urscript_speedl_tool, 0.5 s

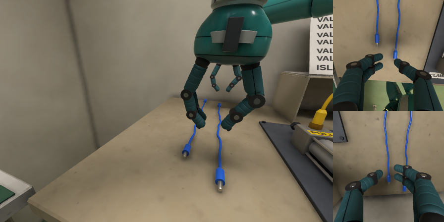R 228 95 538, -4 100 -1, -94 -4 34, 24, tips 0 -21 145, 12 20 146, -12 20 146. L 79 87 203, -3 100 8, 94 5 -34, 24, tips 0 21 146, 12 -20 147, -12 -20 147. Base. Head -25 20. Camera 199, 0 34 94, 100 0 0

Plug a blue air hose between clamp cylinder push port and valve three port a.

speedl(in_tool([-0.018, -0.004, 0.095, 0.01, -0.16, -0.01]), a=5) # right
rq_move(206) # right
set_thumb([0.000, 0.000, 0.000]) # right
set_index([0.000, 0.000, 0.000]) # right
set_middle([0.000, 0.000, 0.000]) # right
speedl(in_tool([-0.017, 0.040, 0.106, -0.04, -0.25, 0.00]), a=5) # left
rq_move(207) # left
set_thumb([0.000, 0.000, 0.000]) # left
set_index([0.000, 0.000, 0.000]) # left
set_middle([0.000, 0.000, 0.000]) # left
set_base([0.000, 0.000, 0.000])
set_head([0.00, 0.00])
